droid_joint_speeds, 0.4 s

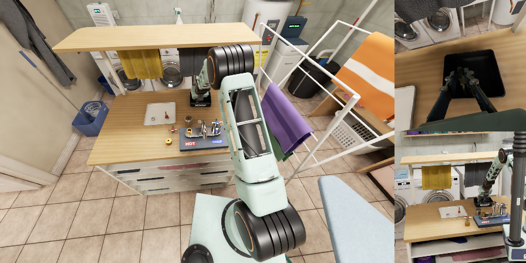R joints -23 52 -4 83 2 5 2, 740 258 48, 62 19 -76, 31 -95 0, 24. Torso joints 367. Camera -7 146 645, 60 9 -80, 15 -99 0

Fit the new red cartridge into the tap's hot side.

[-0.12, -0.26, -0.08, 0.03, 0.00, 0.30, 0.05, 0.83, 0.000]
